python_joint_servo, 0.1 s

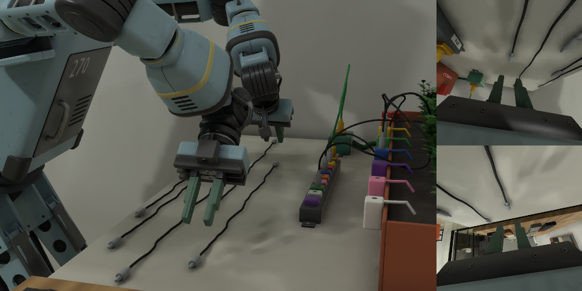R joints 125 44 -134 106 72 -98 -19, 435 -425 71, -11 -73 -67, 99 -14 -1, 24. L joints 121 3 -126 84 86 -96 -22, 512 147 79, 12 68 -73, -98 18 1, 24. Torso joints 434. Base. Camera 606 -1312 386, -15 96 -22, 99 15 0
right.servo_j([2.175, 0.776, -2.334, 1.855, 1.248, -1.718, -0.326])
right.gripper.move(0.024)
left.servo_j([2.118, 0.060, -2.196, 1.470, 1.500, -1.680, -0.382])
left.gripper.move(0.024)
torso.move(0.434)
base.move(0.000, 0.000, 0.000)

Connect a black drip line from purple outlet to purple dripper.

right.servo_j([2.085, 0.792, -2.296, 1.825, 1.180, -1.717, -0.322])
left.servo_j([2.056, 0.047, -2.225, 1.428, 1.467, -1.640, -0.375])
torso.move(0.437)
